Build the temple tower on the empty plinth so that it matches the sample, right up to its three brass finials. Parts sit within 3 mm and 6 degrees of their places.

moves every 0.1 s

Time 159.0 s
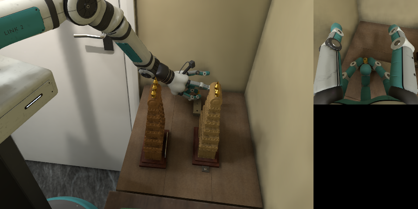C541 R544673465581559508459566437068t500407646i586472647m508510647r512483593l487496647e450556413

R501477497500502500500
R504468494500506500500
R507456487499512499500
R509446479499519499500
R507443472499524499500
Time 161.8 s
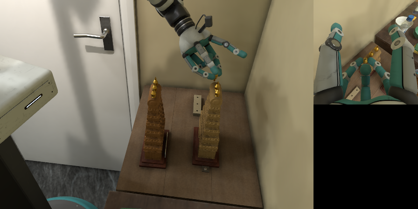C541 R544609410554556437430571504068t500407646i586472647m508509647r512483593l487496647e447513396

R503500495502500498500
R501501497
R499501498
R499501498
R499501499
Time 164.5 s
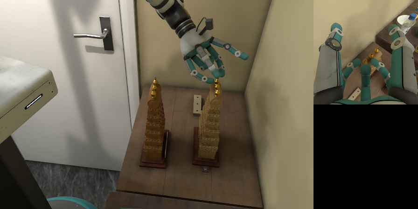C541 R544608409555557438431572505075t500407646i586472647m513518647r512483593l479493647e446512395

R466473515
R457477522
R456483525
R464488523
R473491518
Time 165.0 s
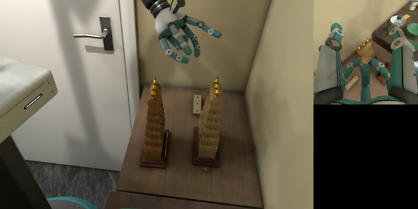C541 R524598420555556438431572505075t500407646i586472647m513518647r512483593l479493647e434502396

R484493510
R492496504
hold
hold
hold
hold
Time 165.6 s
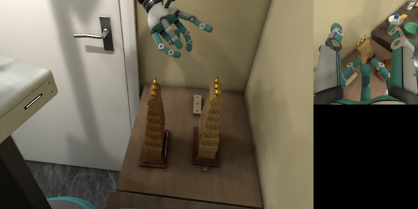C541 R520596423555557438431572505075t500407646i586472647m513518647r512483593l479493647e432502397

hold
hold
R500499499
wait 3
Rm504506499l493498499
Rm508511503l487496503
Rm510514505l483495505
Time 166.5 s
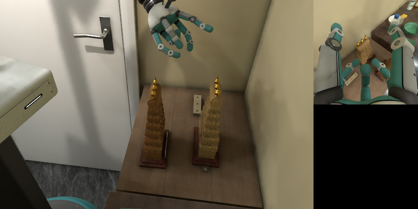C541 R520596423554557438431572505078t500407646i586472647m516522647r512483593l474492647e432502397

Rm510514504l483495504
Rm510515503l483494503
Rm511515502l483494502
Rm511515501l483494501
Rm511515500l482494500
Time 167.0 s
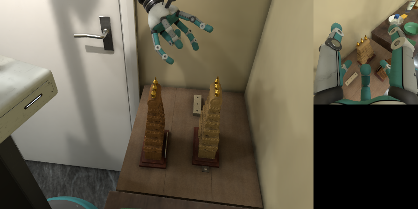C541 R520596423555557438431572505096t500407646i586472647m532544653r512483593l449483652e432502397

Rm511515499l482494499
Rm511515498l482494498
Rm511515496l482494496
Rm511515495l483495495
Rm509512496l486496496
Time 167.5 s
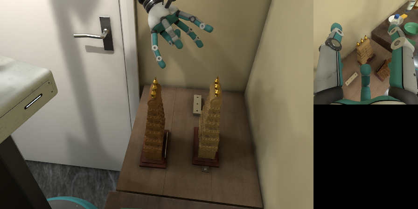C541 R520596423555557438431572505114t500407646i586472647m547565649r512483593l423475649e432502397

hold
hold
hold
hold
Rt500501500
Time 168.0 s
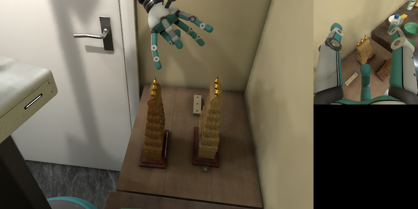C541 R520596423555557438431572505120t500407646i586472647m553573647r512483593l414473647e432502397

hold
hold
hold
hold
hold
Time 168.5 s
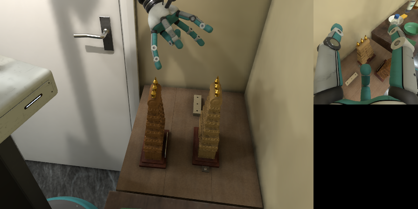C541 R520596423555557438431572505119t500408646i586472647m553573647r512483593l414473647e432502397

done
